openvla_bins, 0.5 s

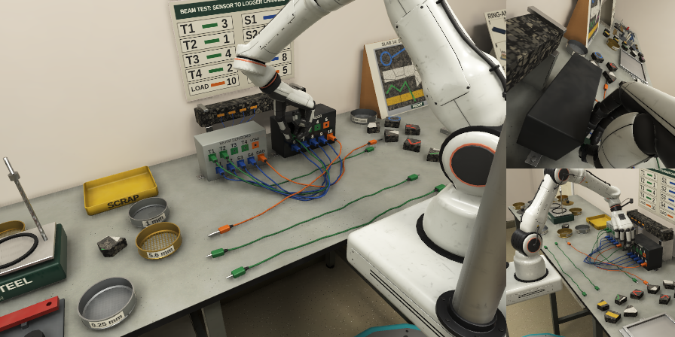R 128 -109 1091, 6 85 52, 94 -23 27, 9, tips 20 52 176, 34 83 179, 8 81 177, -14 59 85, -30 57 76. Base. Camera 539, -9 -87 -49

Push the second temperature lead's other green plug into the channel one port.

130 123 123 128 128 128 38 128 124 128 128 132 128 128 130 128 128 128 129 128 127 131 128 128 128
